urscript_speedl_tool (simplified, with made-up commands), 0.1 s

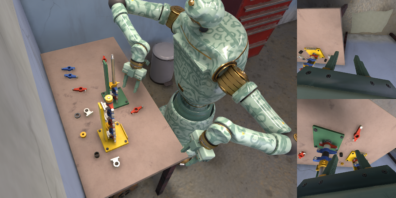R -23 883 736, -21 90 -39, 88 -1 -48, 55. L 225 839 352, -41 91 -11, 24 -1 -97, 48. Base. Camera 1018, 7 80 60, 100 -8 0

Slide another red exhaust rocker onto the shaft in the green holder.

right: speedl(in_tool([-0.002, 0.026, 0.034, -0.31, 0.07, -0.65]), a=5)
right: rq_move(128)
left: speedl(in_tool([0.000, 0.000, 0.000, 0.00, 0.00, 0.00]), a=5)
left: rq_move(144)
set_base([0.000, 0.000, 0.00])
